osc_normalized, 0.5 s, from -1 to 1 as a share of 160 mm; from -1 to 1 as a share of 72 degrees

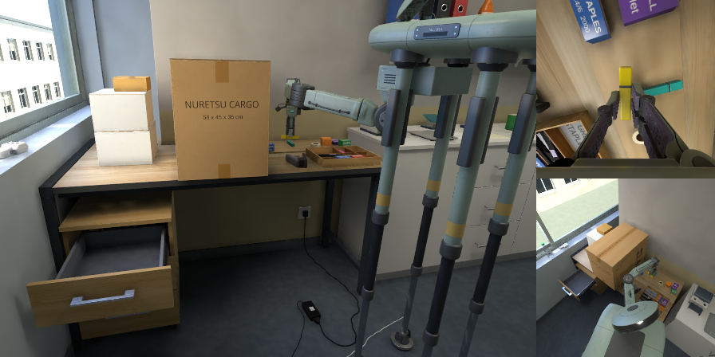R 859 -20 841, 1 1 -100, 84 -55 0, 18. Base. Camera -552 1018 1194, 79 -51 -33, -53 -85 2

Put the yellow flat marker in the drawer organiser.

[-0.661, -0.421, 0.049, 0.000, -0.001, -0.523, 0.79, 0.000, 0.000, 0.000]
